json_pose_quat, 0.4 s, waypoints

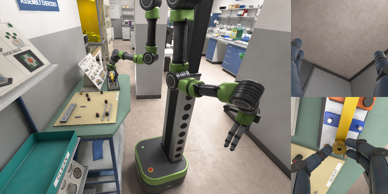R 372 -439 100, -1 -1 -100, -95 -30 1, 23, tips 0 -21 145, 12 19 146, -12 19 146. L -60 576 209, -4 6 -100, -95 -33 2, 126, tips 0 75 145, 12 -74 147, -12 -74 147. Base. Camera 447 871 649, -26 -82 -51, -96 29 2
{"right": {"position": [0.372, -0.439, 0.100], "rotation": [0.007, 0.807, -0.590, -0.002], "gripper": 0.023, "thumb": [0.000, -0.021, 0.145], "index": [0.012, 0.019, 0.146], "middle": [-0.012, 0.019, 0.146]}, "left": {"position": [-0.060, 0.576, 0.209], "rotation": [0.011, -0.813, 0.581, 0.035], "gripper": 0.126, "thumb": [0.000, 0.075, 0.145], "index": [0.012, -0.074, 0.147], "middle": [-0.012, -0.074, 0.147]}, "base": [0.000, 0.000, 0.000]}

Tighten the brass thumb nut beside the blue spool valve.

{"right": {"position": [0.373, -0.439, 0.101], "rotation": [0.000, 0.983, -0.183, 0.002], "gripper": 0.025, "thumb": [0.000, -0.022, 0.145], "index": [0.012, 0.021, 0.146], "middle": [-0.012, 0.020, 0.146]}, "left": {"position": [-0.059, 0.576, 0.209], "rotation": [0.012, -0.813, 0.581, 0.035]}}
